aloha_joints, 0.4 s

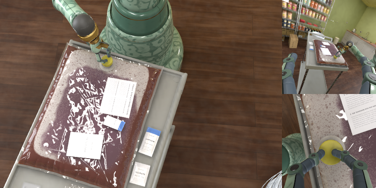R joints -30 33 54 123 64 -94 61, 214 -409 878, 37 10 -93, 25 -97 -1, 8, tips 0 -11 96, 0 8 96. L joints 37 34 -4 124 -70 70 -98, 341 70 1147, 10 -99 -7, -94 -12 32, 83, tips 0 50 96, 0 -49 97. Torso joints 375. Camera 721 -816 2097, -25 29 -92, 76 65 0
[0.647, 0.596, -0.065, 2.165, -1.214, 1.219, -1.719, 1.00, 0.000, 0.050, 0.096, 0.000, -0.049, 0.097, -0.528, 0.577, 0.943, 2.142, 1.115, -1.644, 1.066, 0.10, 0.000, -0.011, 0.096, 0.000, 0.008, 0.096, 0.375]

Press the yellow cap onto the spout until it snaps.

[0.646, 0.596, -0.065, 2.167, -1.215, 1.218, -1.718, 1.00, 0.000, 0.050, 0.096, 0.000, -0.049, 0.097, -0.518, 0.531, 1.163, 2.265, 1.303, -1.715, 1.083, 1.00, 0.000, -0.048, 0.096, 0.000, 0.049, 0.097, 0.375]
